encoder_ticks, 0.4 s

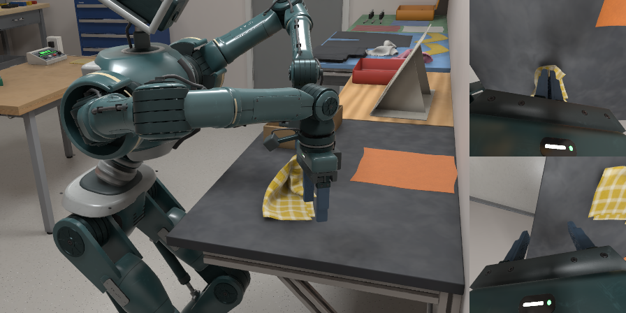R joints 111 37 -110 95 -74 82 24, 485 -170 881, 0 0 -100, -50 87 0, 76. L joints 124 30 -123 115 113 -66 145, 389 110 868, -1 -1 -100, 96 -28 0, 3. Torso joints 266. Base. Camera 683 -1078 1358, -35 86 -37, 93 36 -4
3307,2466,798,3129,1204,2979,2323,76,3461,2390,651,3356,3334,1292,3701,3,266,0,0,2048

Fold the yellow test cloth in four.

3325,2485,785,3205,1202,2962,2569,72,3461,2390,650,3356,3334,1293,3702,4,267,0,0,2048
